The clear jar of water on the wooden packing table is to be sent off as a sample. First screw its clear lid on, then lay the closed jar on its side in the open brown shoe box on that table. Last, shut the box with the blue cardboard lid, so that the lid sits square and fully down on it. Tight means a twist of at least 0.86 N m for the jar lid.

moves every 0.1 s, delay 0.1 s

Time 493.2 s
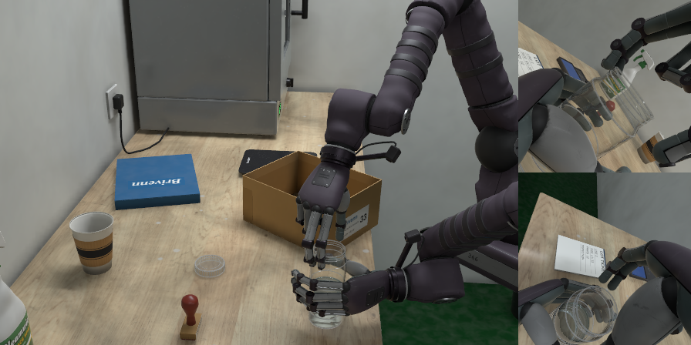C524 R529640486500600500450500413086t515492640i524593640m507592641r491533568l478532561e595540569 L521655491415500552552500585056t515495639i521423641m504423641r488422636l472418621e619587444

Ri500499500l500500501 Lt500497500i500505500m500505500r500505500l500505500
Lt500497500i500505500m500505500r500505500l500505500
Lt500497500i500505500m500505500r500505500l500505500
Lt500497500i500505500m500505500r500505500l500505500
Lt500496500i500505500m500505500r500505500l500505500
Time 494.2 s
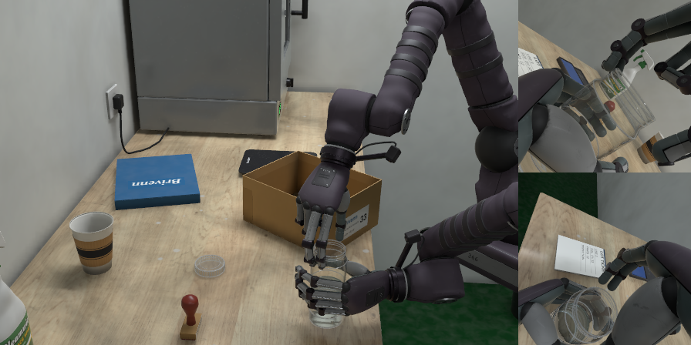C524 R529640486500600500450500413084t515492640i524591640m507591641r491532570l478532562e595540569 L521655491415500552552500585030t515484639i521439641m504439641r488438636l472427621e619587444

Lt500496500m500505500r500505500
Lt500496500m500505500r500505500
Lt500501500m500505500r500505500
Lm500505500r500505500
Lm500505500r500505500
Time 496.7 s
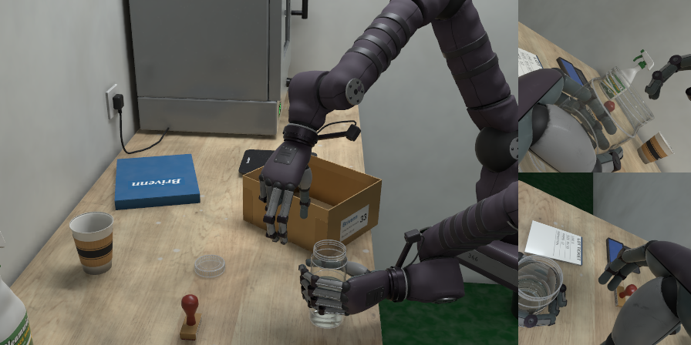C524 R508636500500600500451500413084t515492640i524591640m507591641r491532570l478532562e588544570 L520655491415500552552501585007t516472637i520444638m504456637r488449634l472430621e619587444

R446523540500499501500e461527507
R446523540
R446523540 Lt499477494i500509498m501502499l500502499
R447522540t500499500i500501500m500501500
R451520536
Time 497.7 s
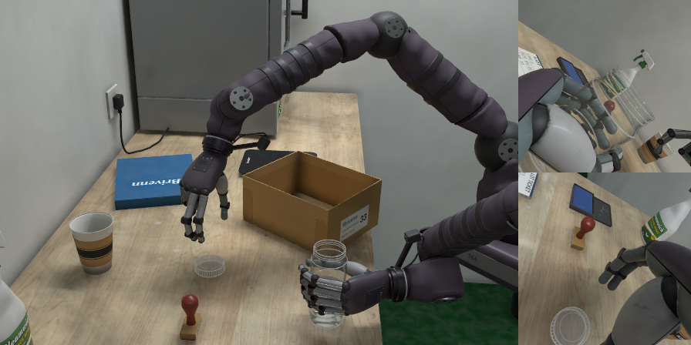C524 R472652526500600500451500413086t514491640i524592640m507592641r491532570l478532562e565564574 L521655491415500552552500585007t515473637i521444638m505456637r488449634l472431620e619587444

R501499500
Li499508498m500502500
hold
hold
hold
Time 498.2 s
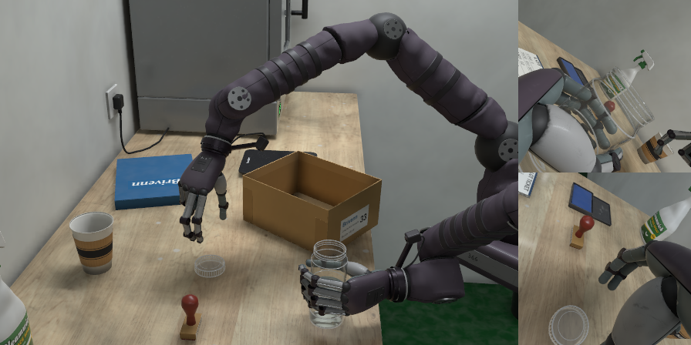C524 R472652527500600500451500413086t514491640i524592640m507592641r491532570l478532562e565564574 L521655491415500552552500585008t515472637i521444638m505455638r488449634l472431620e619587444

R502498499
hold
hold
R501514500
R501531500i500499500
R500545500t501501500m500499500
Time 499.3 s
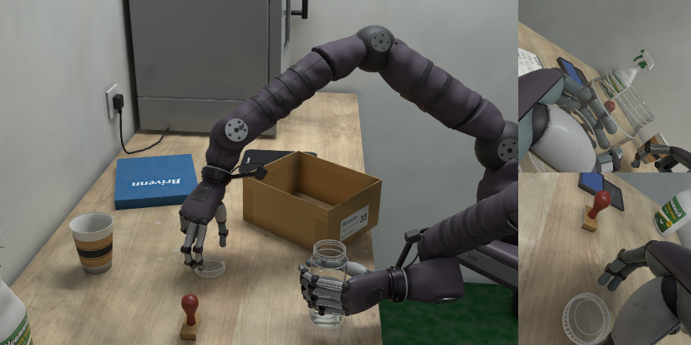C524 R472671526501600500451500413079t515496640i524589641m506589641r491532570l478532562e559572575 L521655491415500552552500585008t515472637i521444638m505455638r488449635l472431620e619587444

R501511500t500506500i500496500m500495499r500500499l500500499 Lt500477494i500507499m500503498
Rt500497499i500501500m500500499r500500501l500500501
Rm500501500
hold
hold
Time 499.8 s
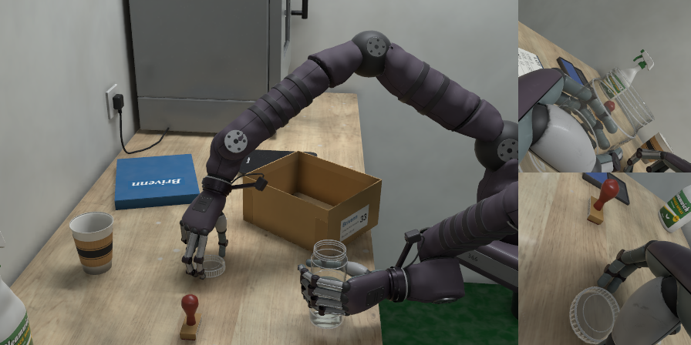C524 R472675526500600500451500413077t515496640i524588641m506588640r491532570l478532563e558574575 L521655491415500552552500585008t515473637i521443639m505456637r488449635l472431620e619587444

hold
Rt500505500i500495500m500495500
hold
Rt500505500i500495500m500495500
Rt500504500i500495500m500495500
Rt500504500i500495500m500495500
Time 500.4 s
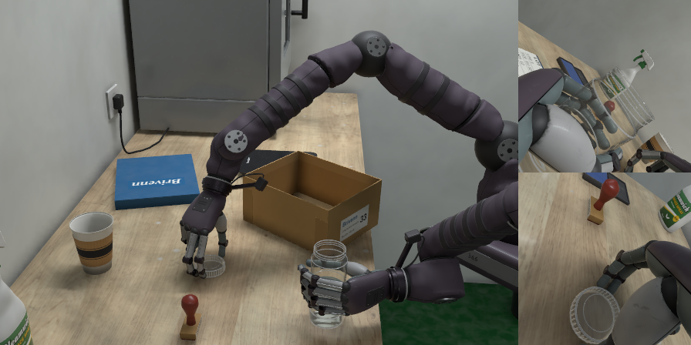C524 R472675526500600500451500413068t515500639i524583641m506583640r491532570l478532563e558574575 L521655491415500552552500585008t515473637i521443639m505456637r488449635l472431620e619587444

Ri500495500m500495500
Rt500503500i500495500m500495500 Lt501477494i499509497m500501500l501502499
Rt500498500i500495500m500500499
Rt500505500i500498499m500498499l500500499
Rt500519499i499492498m500492498r500500497l500500497 Li500507498m500502499
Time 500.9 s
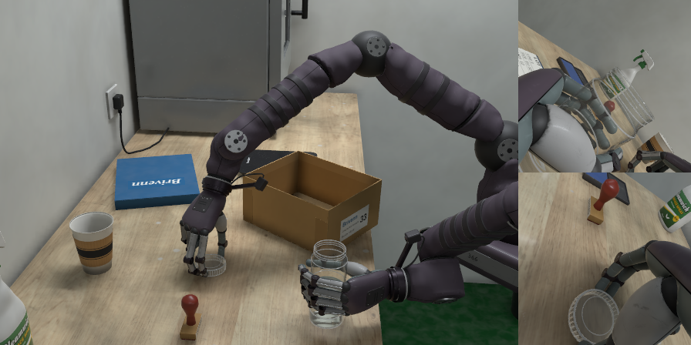C524 R472675526500600500451500413061t515502640i524577641m506579640r491532570l478532563e558574575 L521655491415500552552500585008t515473637i521444638m504456637r488449635l472431619e619587444

Rt501533496i499487497m500485496r500500496
Rt502534495i498483496m500483495l500500497
Rt502535494i498481496m499481495r500501496l500501497
Rl500501497
Rr500501497l500501497
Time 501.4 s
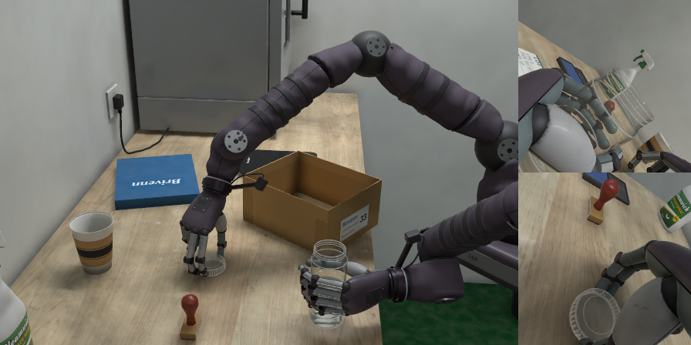C524 R472675526500600500451500413056t515506640i524576640m506578640r491533565l478532558e558574575 L521655491415500552552500585008t515473637i521444638m504456637r488449635l473431619e619587444

Rr500501497l500501497
hold
Rr500501497l500501497
R502496500500499500500 Lt501478494i499506499r500504498l500502500
R502482499500496500500r500501497l499501498
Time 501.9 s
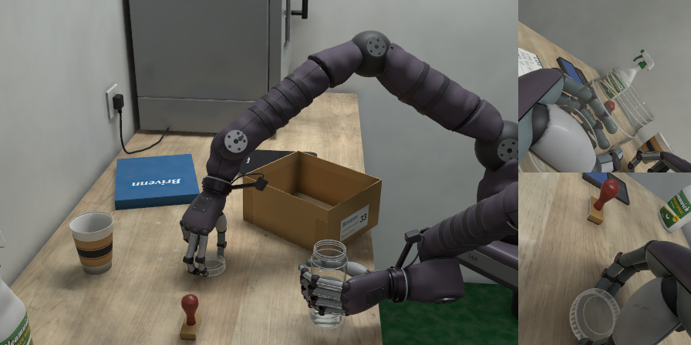C524 R472675526500600500451500413056t515506640i524576640m506578640r491534561l478534554e558574575 L521655491415500552552500585008t515473637i521444638m504456637r488449634l473431619e619587444

R503464499500492500500
R503445498500488501500
R504433498500485500500r500501499l500501499
R504426498500484500500
R505424498500483500500
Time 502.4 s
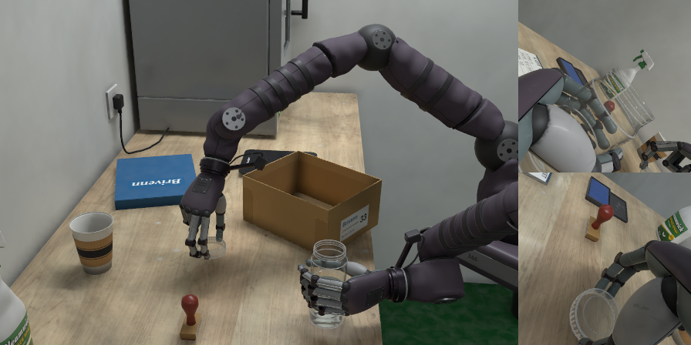C524 R472658526500600500464500407056t515506640i524576640m505578640r491536558l477535552e561569576 L521655491415500552552501585008t516472637i521443639m504456637r488450634l472431619e619587444

R507426496500481500500
R512431493500479500500
R523444484500473499500
R536458476500467499500
R548471467500461499500
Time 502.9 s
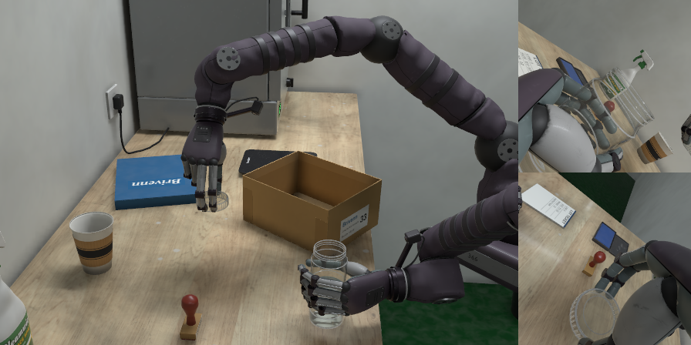C524 R477631523500600500493500400056t515506640i524576640m505578640r491536558l477536552e563566573 L521655491415500552552501585008t516472637i521443639m504456637r488450634l472431619e619587444

R555479462500457500500
R559483459500455500500
R560486458500454499500
R560491458500454499500
R560498458501454499500e494504481 Lt500478495i500508499r501502500
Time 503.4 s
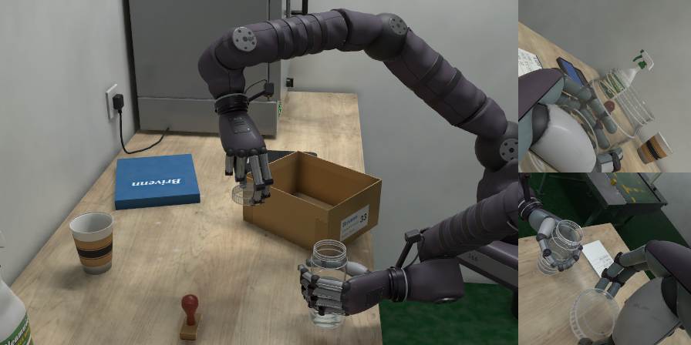C524 R498623508499600500550500413056t515506640i524576640m505578640r491536558l477536552e564564568 L521655491415500552552501585008t516472637i521443639m504456637r488450634l472431619e619587444

R560504458501454500500
R560509458501454500500
R556513461500457499500
R551517465500463499500
R540520473500472499500
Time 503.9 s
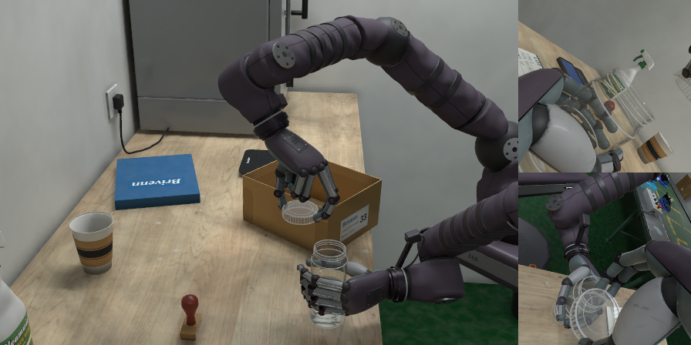C524 R521626491500600500591500460056t515506640i524576640m505578640r491536558l477536552e562565560 L521655491415500552552500585009t515473638i521442640m504456637r488449635l472431620e619587444

R529521481500481500500
R517516489
hold
hold
hold
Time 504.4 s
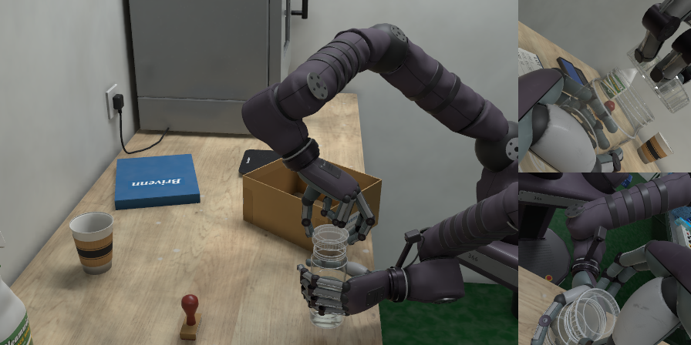C524 R530632485500600500598500480056t515506640i524576640m505578640r491536558l477536552e561567557 L521655491415500552552500585009t515473637i521442640m504456637r488449635l472431620e619587444

hold
R501501500
R501503501
R501505501500498500500
R501505501500497500500
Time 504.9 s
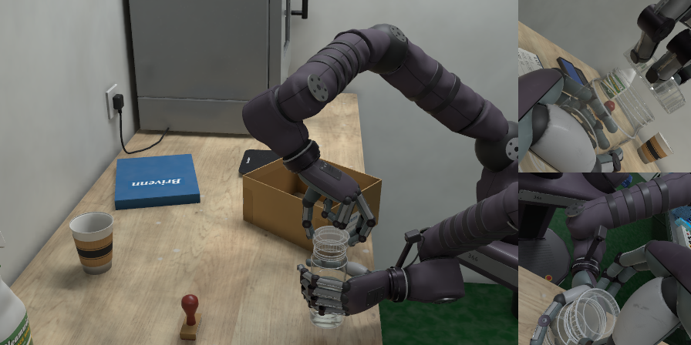C524 R530633485500600500598500480056t515506640i524576640m505578640r491536558l477536552e560567557 L521655491415500552552500585009t515473638i521442640m504456637r488449635l472431620e619587444

R501505500500494500500
R501504499500491500500 Lt501477494i499510497m500501500
R501505499500488500500
R501505500500487501500
R502505500500487501500
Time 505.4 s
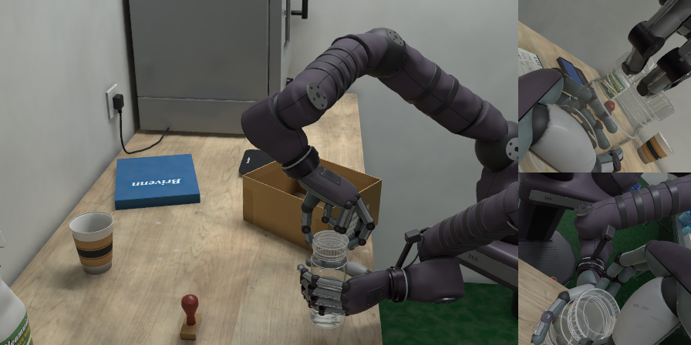C524 R530635485500600500600500491056t515506640i524576640m505578640r491536558l477536552e559569555 L521655491415500552552500585009t515473637i521443639m504455637r488449635l472431620e619587444

R502505500500488501500t501534494m501481494
R502505500501490500500
R501504500501493500500
R501503500
hold
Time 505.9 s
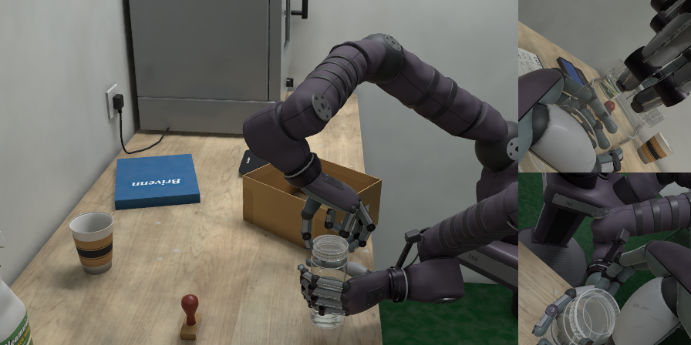C524 R530638485500600500600500505056t515506640i524576640m507578640r491536558l477536552e557571552 L521655491415500552552500585009t515473637i521443639m504455637r488449635l472431620e619587444

hold
hold
hold
R502500500500517500500
R502500500499534500500
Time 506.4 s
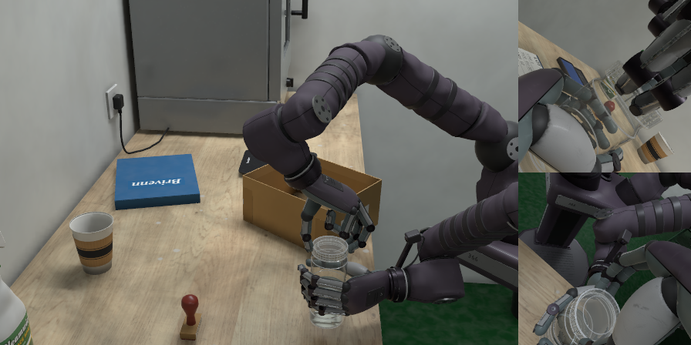C524 R530638485500600501600500506056t515506640i524576640m507578640r491536558l477536552e558571553 L521655491415500552552500585009t515473637i521443639m504455637r488449635l472431620e619587444

R502500500499548500500
R502500500499553500500
R502500499500554500500
R502500499500554500500 Li499508498m500502499
R502500499500555500500
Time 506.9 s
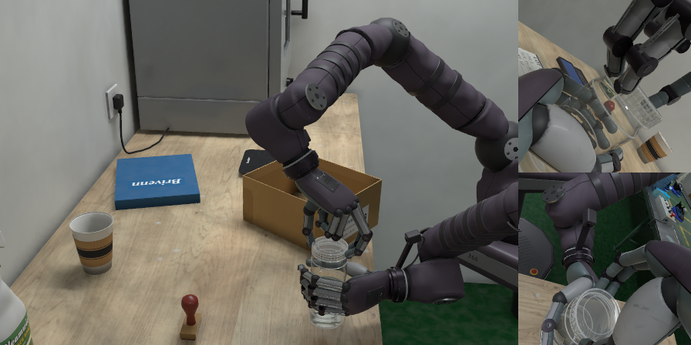C524 R530638485500600501583500444056t514506640i524576640m507578640r491536558l477536552e566561564 L521655491415500552552500585009t515473637i521443639m504455637r488449635l472431620e619587444

R501500499499555501500
R501500499499555501500
R501500499499554501500t503534494i497483497
R501500499499554501500
R501500500500553501500
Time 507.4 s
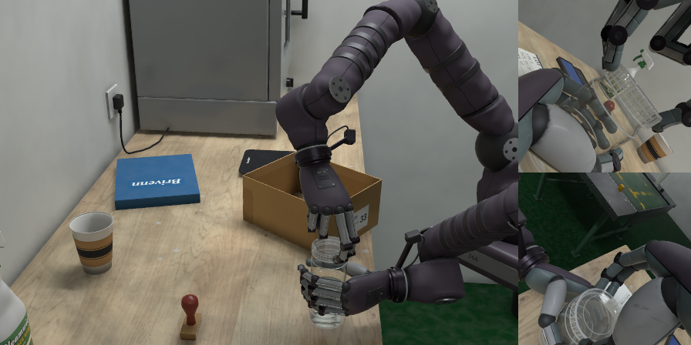C524 R530638485500600501521501402056t515506640i524576640m507578640r491536558l477536552e582548569 L521655491415500553553500585009t515473637i521443639m504456637r488449635l472431620e619587443

R501500500500548501500
R501500500500541501500
R501500500500536501500
R501500500500532501500
R501500500500529501500
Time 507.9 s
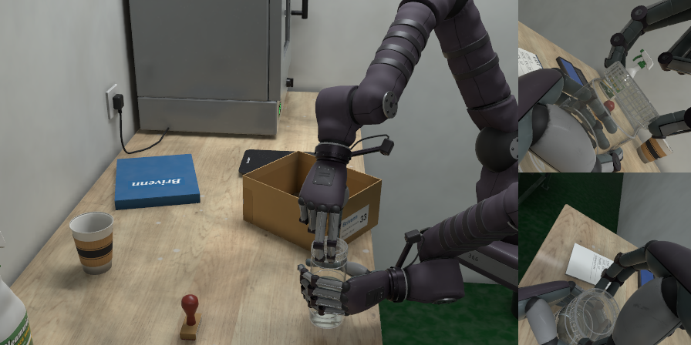C524 R530638485501600500460501408056t515506640i524576641m507578640r491536558l477536552e595541569 L520655491415500552552501585009t515473637i521443639m504456637r488449635l472431620e619587444

R501500499500527501500
R501500499500527501500e512495494
R502500499501528501500
R502500499501531501500
R501500499501534501500
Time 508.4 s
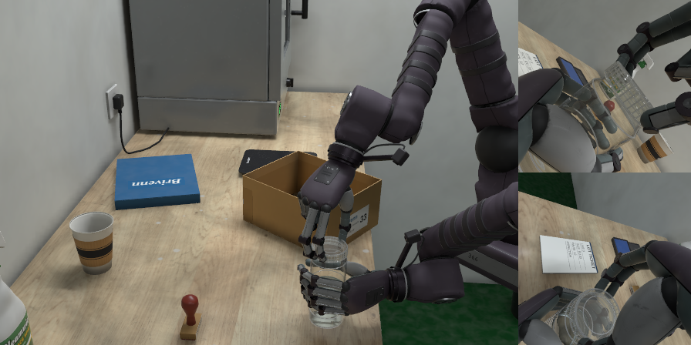C524 R530638484501600500428501430056t515506640i524576641m507578640r491536558l477536552e599539568 L521655491415500552552501585009t515473637i521443639m504456637r488449635l472431620e619587444

R500500500501538502500
R500500500501544502500
R500500500501550501500
R500500500501553501500t504534493i498482496
R500500500501555501500
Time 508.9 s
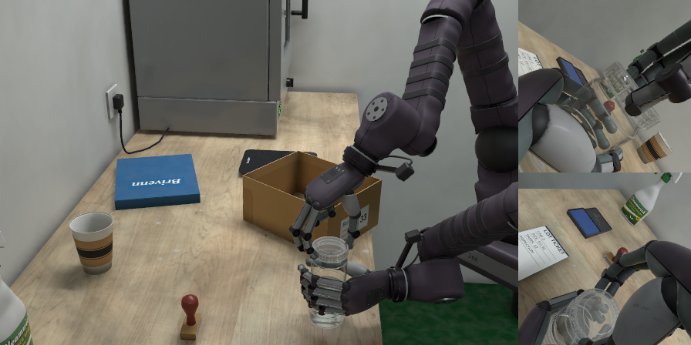C524 R530639484501600499402501482056t515506640i524576641m507578640r491536558l477536552e598539561 L521655491415500552552501585009t515473637i521443639m504456637r488449635l472431620e619587444

R500500500502555501500
R501500500502555501500
R501500500502555500500
R501500500502555500500
R501500501501555500500
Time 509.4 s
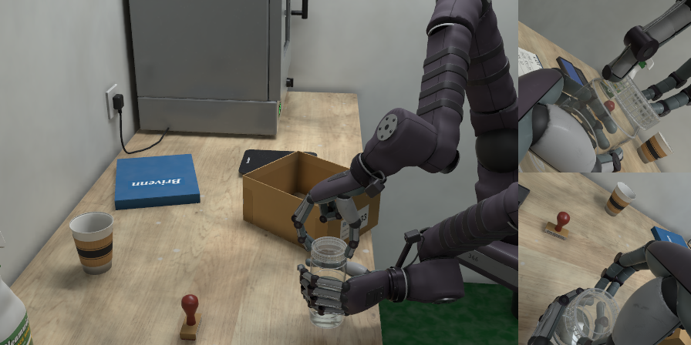C524 R529639485500600499416501555056t516506640i524576641m507578640r491536558l477536552e594542544 L520655491415500552552500585009t515473637i521443639m504456637r488449635l472431620e619587444

R502500501502554500500
R502500501501554500500
R502500500502545499500
R502500500501529499500
R502500500501515499500
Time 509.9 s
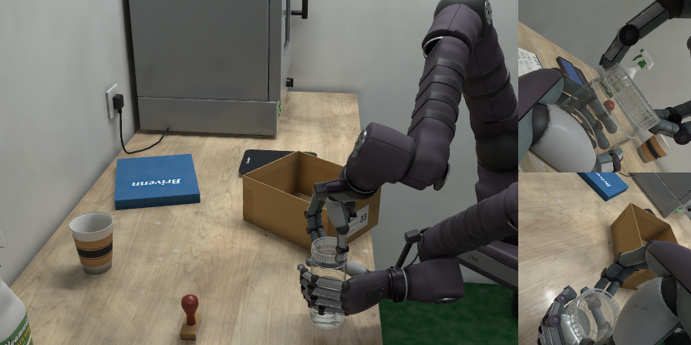C524 R529639485499600499472500596056t511507640i525576641m508579640r491536558l477536552e589548529 L521655491415500553553501585009t515473637i521443639m504456637r488449635l472431620e619587444

Rt510533494m498479494
hold
Rt513533494
hold
R503500501501505499500t515534493i496483496
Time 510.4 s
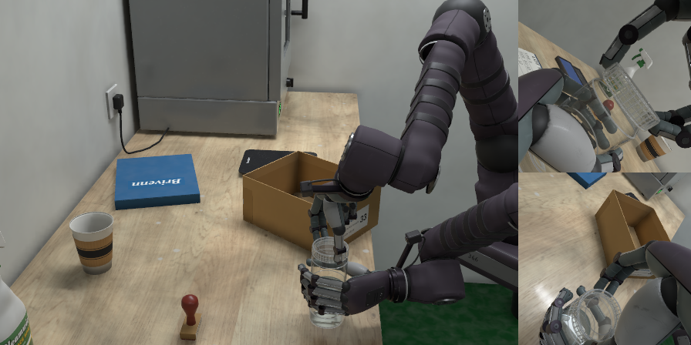C524 R529639485499600500479500598056t509507640i525576641m508579640r491536558l477536552e589548528 L521655492415500553553501585009t515473637i521443639m504456637r488449635l472431620e619587443

R503500501501509499500
R502500501501513499500
R502500501500515499500t515534493
R502500501500515500500
R503500501500516500500
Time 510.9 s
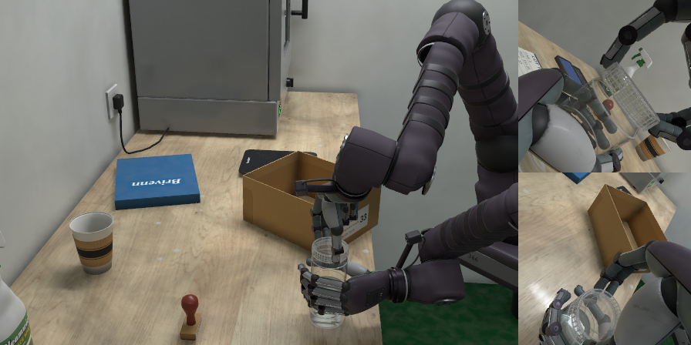C524 R529639485499600500489500599056t510507640i525576641m508579640r491536558l477536552e588550526 L521655492416500554554501584009t515473637i521443639m504456637r488449635l472431620e619587443

R503500501501516500500t517534493i496482496m497479493
R503500501500516499500
R503500501500516499500t519535493m497478493 Lt502478495i500508498r500503498l500502500
R503500501500516499500 L501499499500497499500
hold
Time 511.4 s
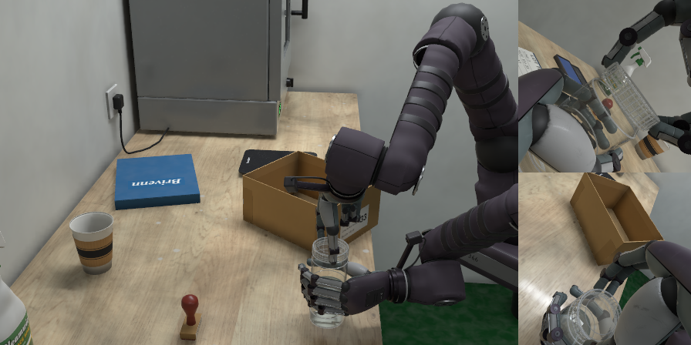C524 R529639485499600500506500600056t509506640i525576641m508579640r491536558l477536552e587552524 L521655492416499555555501584009t515473637i521443639m504456637r488449634l472431620e619587443

hold
R503500500500506499500 Lr500501500
hold
hold
Rt514526497i496486498m498483496
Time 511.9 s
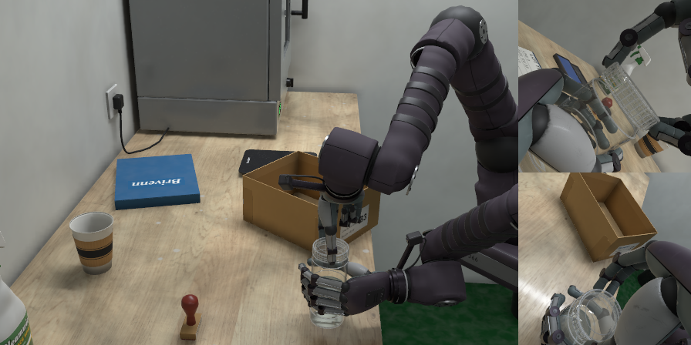C524 R529639485499600500511500599056t508507640i526575641m508579640r491536558l477536552e586552523 L521655492417500556556500583009t515473637i521443639m504456637r488449634l472431620e619587443

Rt506509500i498495499m499494499
Rt500499500i500501500m500501500 L500499499
Rt502497500i500504500m500503500
Rt503496500i500506500m500506500
Rt506486499i499517499m500514500r500498505l501498505
